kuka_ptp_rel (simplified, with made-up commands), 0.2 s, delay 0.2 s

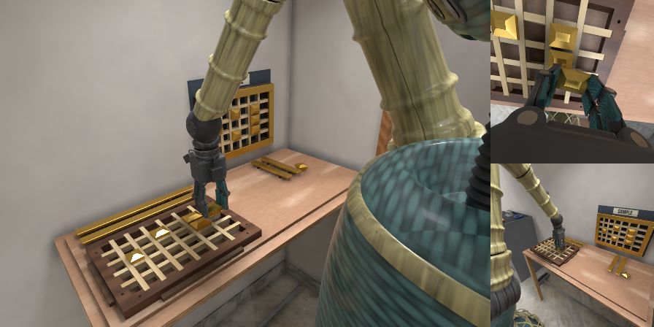R joints 160 -10 2 125 14 -35 13, 586 -163 103, 1 -1 -100, -33 -94 1, 49. Torso joints 511. Camera 96 336 533, 55 -73 -41, -81 -59 -3

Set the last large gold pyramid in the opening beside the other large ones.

PTP_REL {A1 -0.84, A2 -0.21, A3 0.73, A4 0.50, A5 0.11, A6 1.41, A7 -0.13}
GRIP(39.4)
